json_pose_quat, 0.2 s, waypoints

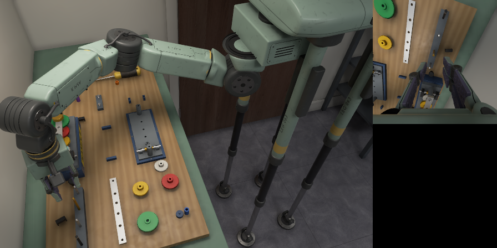R 780 195 131, -1 0 -100, 97 22 -1, 38. Base. Camera 634 658 791, -22 -63 -74, -95 33 1
{"arm": {"position": [0.780, 0.195, 0.131], "rotation": [0.006, -0.624, -0.782, 0.005], "gripper": 0.038}, "base": [0.000, 0.000, 0.000]}

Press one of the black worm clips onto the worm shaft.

{"arm": {"position": [0.814, 0.212, 0.130], "rotation": [0.003, -0.606, -0.795, -0.001]}}
